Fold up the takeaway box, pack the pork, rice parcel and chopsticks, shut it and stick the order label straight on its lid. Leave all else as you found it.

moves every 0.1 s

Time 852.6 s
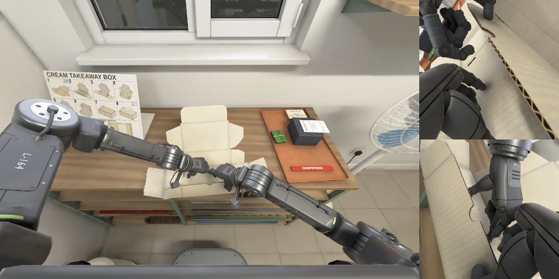C551 R511647317494600506428492569027t516512590i513567591m505537562r492534555l482533550e594612260 L491656327498599514401500484061t513511602i512412604m505464562r492467555l482467550e417562306 E500552

R500503509496500495500t493502499 Li504513503
R502494489500500500500
R504491472504500504500
R507493463506500506500 Li504513503
R510498459508499508500t499500500
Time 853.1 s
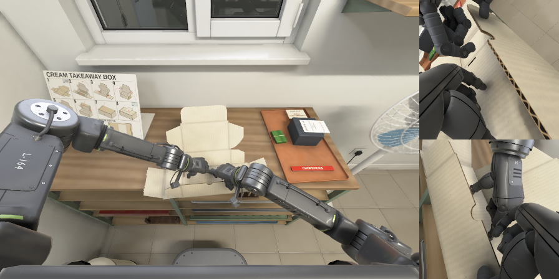C551 R512646313495600505429493570025t510514590i513567591m505537562r492534555l482533550e595612258 L491656327498599514401500484061t513511602i512412604m505464562r492467555l482467550e417562306 E500552

R514499460509499509500t500500501
R520491468508498509500t501499501 Lt503495501
R526480479506496507500t502499501
R530470489505494505500t503499500
R530465497503494504500t502499500
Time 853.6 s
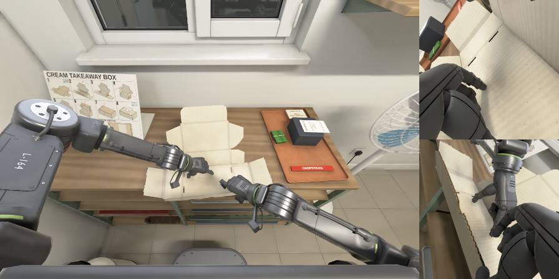C551 R520641303484598515428478566026t512513591i513567591m505537562r492534555l482533550e609603245 L491656327498599514401500484061t513511602i512412604m505464562r492467555l482467550e417562306 E500552

R522473499
R512483500
R504493500
R501498500500499500500
hold
